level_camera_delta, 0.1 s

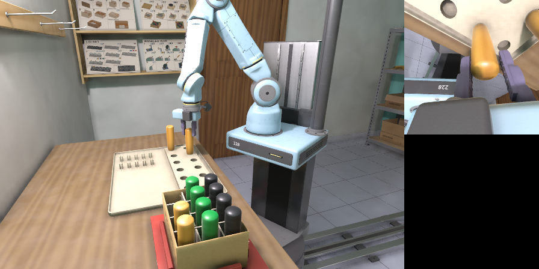R -42 318 920, 1 100 -1, -88 1 48, 33. Camera 427, -1 33 94, 100 2 0

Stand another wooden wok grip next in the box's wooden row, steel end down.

R500500500500500500493
